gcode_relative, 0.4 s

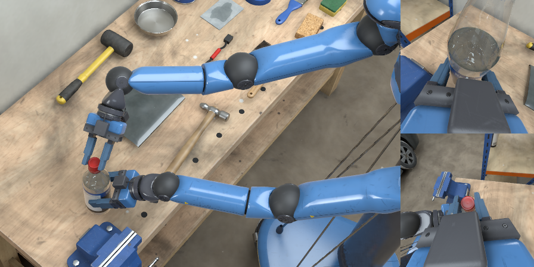R 824 -29 1130, 36 72 -59, 90 -44 1, 34. L 820 -29 971, 82 -27 -51, -31 -95 0, 72. Camera 766 841 2655, -13 -52 -84, -99 12 8

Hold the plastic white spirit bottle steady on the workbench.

T1 G91 G1 X0.2 Y0.7 Z-0.1 A0.1 B-0.2 C-0.1 S0.4
T2 G91 G1 X0.0 Y-0.1 Z0.0 A0.0 B0.0 C0.0 S66.3
